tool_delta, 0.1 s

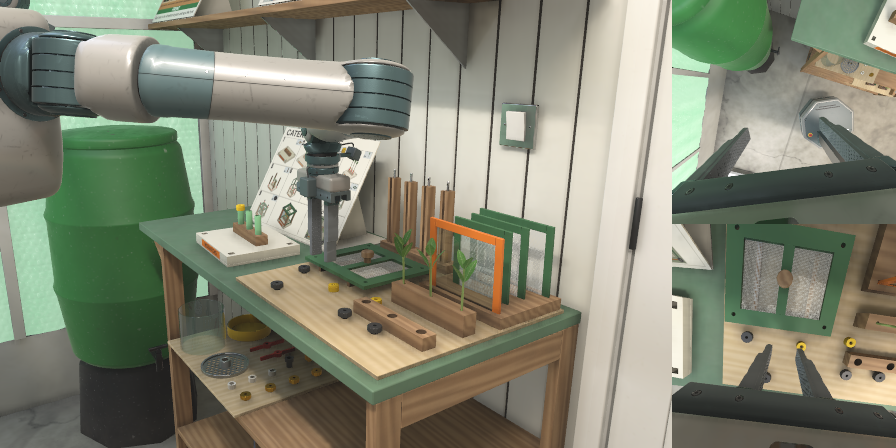R -27 377 1156, 0 100 0, 55 0 -83, 44. L -771 117 1492, 0 100 0, 86 0 -52, 128. Base. Camera 456, 0 26 96, 100 0 0

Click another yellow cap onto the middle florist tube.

R501535518499500500500 L500500500500500500500 B500500500
